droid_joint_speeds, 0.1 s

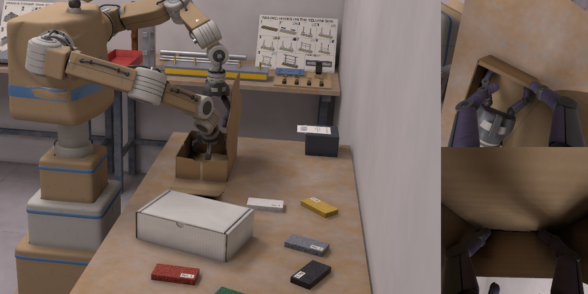R joints 81 4 -113 60 -22 22 -20, 460 73 17, 1 72 -70, -100 1 0, 86, tips 0 -51 147, 0 51 147. L joints 111 -3 -123 69 -62 30 13, 459 90 107, 0 -3 -100, 88 48 -2, 54, tips 0 35 146, 0 -35 146. Torso joints 443. Base. Camera 715 -2002 786, -10 94 -34, 99 12 3

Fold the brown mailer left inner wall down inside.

[0.00, 0.00, 0.00, 0.00, 0.00, 0.00, 0.00, 0.35, 0.000, 0.000, 0.000, 0.000, 0.000, 0.000, 0.11, -0.05, -0.20, 0.12, 0.23, 0.07, -0.89, 0.57, 0.000, 0.000, 0.000, 0.000, 0.000, 0.000, 0.000, 0.000, 0.000, 0.00]
